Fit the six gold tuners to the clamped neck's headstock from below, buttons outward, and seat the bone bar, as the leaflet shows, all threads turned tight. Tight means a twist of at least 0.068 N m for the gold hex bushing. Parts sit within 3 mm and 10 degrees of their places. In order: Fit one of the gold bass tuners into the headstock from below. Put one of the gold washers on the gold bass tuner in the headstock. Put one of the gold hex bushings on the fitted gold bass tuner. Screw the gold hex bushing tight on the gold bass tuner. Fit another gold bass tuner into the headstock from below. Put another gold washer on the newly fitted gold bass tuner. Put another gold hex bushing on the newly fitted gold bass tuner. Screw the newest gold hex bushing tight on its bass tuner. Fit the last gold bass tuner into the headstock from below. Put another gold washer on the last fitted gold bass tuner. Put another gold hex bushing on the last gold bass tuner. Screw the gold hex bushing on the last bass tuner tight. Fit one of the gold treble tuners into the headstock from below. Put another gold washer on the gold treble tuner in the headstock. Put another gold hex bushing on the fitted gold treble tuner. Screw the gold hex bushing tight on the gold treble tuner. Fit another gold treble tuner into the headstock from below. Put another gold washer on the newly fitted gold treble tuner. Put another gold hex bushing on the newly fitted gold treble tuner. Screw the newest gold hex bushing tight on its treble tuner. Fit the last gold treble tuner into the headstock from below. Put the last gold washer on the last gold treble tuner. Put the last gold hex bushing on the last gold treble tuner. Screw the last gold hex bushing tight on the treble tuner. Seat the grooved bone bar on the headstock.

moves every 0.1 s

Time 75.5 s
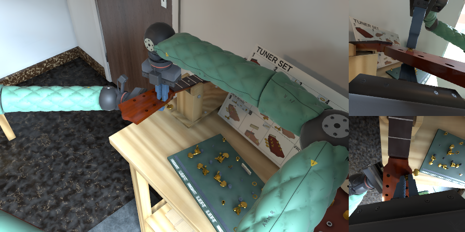C546 R489678443500600500582500442009e574623350 L489688443590483460460500408000e319675431

R500501498500557500500e493486500
R501501498500558500500
R501501498500558499500 L500496498
R501501498500558499500e491485500
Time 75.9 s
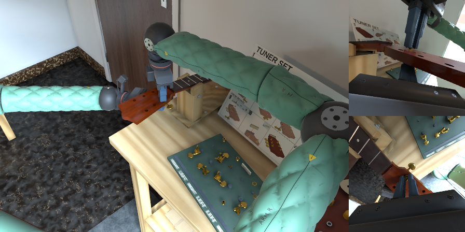C546 R489678443500600500513500401009e572616348 L489688443590483460460500408000e319675431

R500501498500557499500
R500501498500558500500
R501501498500558500500e490483500
R501501498500560500500
